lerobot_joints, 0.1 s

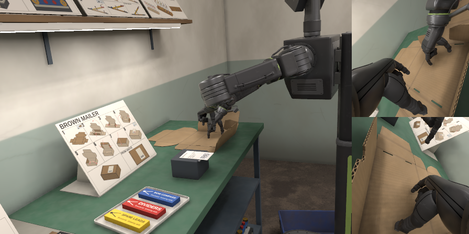R joints 66 31 -94 87 68 -35 2, 523 -29 13, 1 0 -100, 52 85 1, 49, tips 12 -3 104, 11 80 105, 5 37 63, -8 34 56, -18 33 50. L joints 73 51 -95 119 39 -52 58, 486 107 105, 4 -6 -100, -89 45 -6, 52, tips 13 4 104, 13 -83 105, 5 -36 62, -8 -34 56, -18 -33 50. Torso joints 740. Base. Camera -210 1387 517, 55 -80 -24, -83 -54 -9
{"right_j1.pos": 65.8, "right_j2.pos": 31.1, "right_j3.pos": -94.3, "right_j4.pos": 87.1, "right_j5.pos": 67.9, "right_j6.pos": -35.5, "right_j7.pos": 2.2, "right_grip.pos": 61, "right_thumb_x.pos": 11.9, "right_thumb_y.pos": -3.0, "right_thumb_z.pos": 103.6, "right_index_x.pos": 11.4, "right_index_y.pos": 80.1, "right_index_z.pos": 104.7, "right_middle_x.pos": 5.2, "right_middle_y.pos": 36.8, "right_middle_z.pos": 62.5, "right_ring_x.pos": -8.5, "right_ring_y.pos": 33.7, "right_ring_z.pos": 55.6, "right_little_x.pos": -18.3, "right_little_y.pos": 32.7, "right_little_z.pos": 50.2, "left_j1.pos": 73.0, "left_j2.pos": 50.9, "left_j3.pos": -94.8, "left_j4.pos": 119.0, "left_j5.pos": 38.6, "left_j6.pos": -51.8, "left_j7.pos": 58.3, "left_grip.pos": 64, "left_thumb_x.pos": 12.8, "left_thumb_y.pos": 4.5, "left_thumb_z.pos": 104.5, "left_index_x.pos": 12.8, "left_index_y.pos": -82.9, "left_index_z.pos": 105.1, "left_middle_x.pos": 5.2, "left_middle_y.pos": -36.4, "left_middle_z.pos": 62.4, "left_ring_x.pos": -8.1, "left_ring_y.pos": -33.5, "left_ring_z.pos": 55.7, "left_little_x.pos": -18.2, "left_little_y.pos": -32.8, "left_little_z.pos": 50.5, "t1.pos": 740.5, "forward.pos": 0.0, "left.pos": 0.0, "turn_left.pos": 0.0}

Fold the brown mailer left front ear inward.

{"right_j1.pos": 64.7, "right_j2.pos": 30.3, "right_j3.pos": -94.8, "right_j4.pos": 85.0, "right_j5.pos": 68.4, "right_j6.pos": -34.4, "right_j7.pos": 0.9, "right_grip.pos": 60, "right_thumb_x.pos": 12.4, "right_thumb_y.pos": -1.3, "right_thumb_z.pos": 103.8, "right_index_x.pos": 12.2, "right_index_y.pos": 81.0, "right_index_z.pos": 104.8, "right_middle_x.pos": 5.2, "right_middle_y.pos": 36.9, "right_middle_z.pos": 62.3, "right_ring_x.pos": -8.5, "right_ring_y.pos": 33.7, "right_ring_z.pos": 55.7, "right_little_x.pos": -17.5, "right_little_y.pos": 32.7, "right_little_z.pos": 49.5, "left_j1.pos": 66.3, "left_j2.pos": 58.4, "left_j3.pos": -93.2, "left_j4.pos": 131.3, "left_j5.pos": 22.7, "left_j6.pos": -60.9, "left_j7.pos": 75.4, "left_grip.pos": 64, "left_thumb_x.pos": 12.6, "left_thumb_y.pos": 4.4, "left_thumb_z.pos": 104.5, "left_index_x.pos": 13.2, "left_index_y.pos": -83.1, "left_index_z.pos": 105.2, "left_middle_x.pos": 5.2, "left_middle_y.pos": -36.4, "left_middle_z.pos": 61.7, "left_ring_x.pos": -9.0, "left_ring_y.pos": -33.6, "left_ring_z.pos": 55.7, "left_little_x.pos": -18.0, "left_little_y.pos": -32.8, "left_little_z.pos": 50.7, "t1.pos": 739.1, "forward.pos": 0.1, "left.pos": 0.2, "turn_left.pos": 0.0}
